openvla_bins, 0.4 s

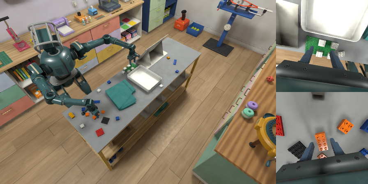R -401 219 1440, 0 60 80, -81 -47 36, 54. L -63 -336 1769, -1 61 79, -68 57 -45, 54. Base. Camera 2114, 1 -60 -80

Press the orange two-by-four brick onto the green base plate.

128 133 133 128 128 128 126 128 128 128 128 128 128 126 128 128 128
